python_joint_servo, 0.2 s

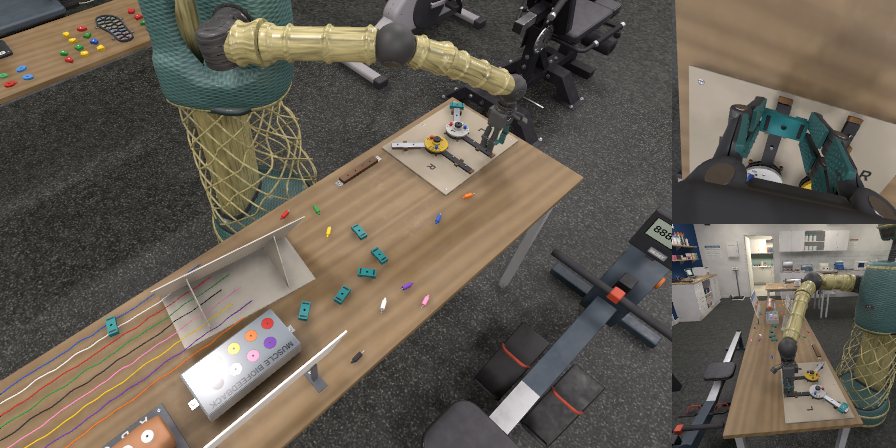R joints 101 -1 38 52 -44 -60 68, 950 39 77, 0 0 -100, -54 -84 0, 55. Torso joints 686. Base. Camera 770 -1349 1232, -17 59 -79, 96 29 0
arm.servo_j([1.760, -0.021, 0.666, 0.911, -0.766, -1.055, 1.181])
arm.gripper.move(0.055)
torso.move(0.686)
base.move(0.000, 0.000, 0.000)

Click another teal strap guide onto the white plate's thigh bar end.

arm.servo_j([1.735, -0.028, 0.653, 0.897, -0.768, -1.029, 1.180])
arm.gripper.move(0.046)
